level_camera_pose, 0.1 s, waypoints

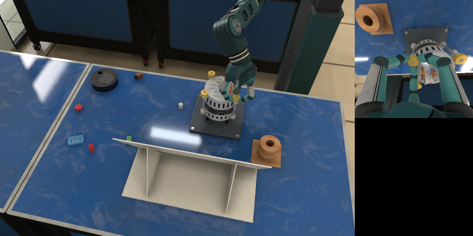R 187 806 739, 0 100 1, -70 0 71, 21, tips 0 -20 151, 16 9 151, -16 9 151. Base. Camera 981, -1 78 63, 100 1 0
R547701435500600501430500571021t500500500i500500500m500500500 B500500500

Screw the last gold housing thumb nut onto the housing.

R547701435500600500511500599006t500504498i492496496m507496497 B499500500
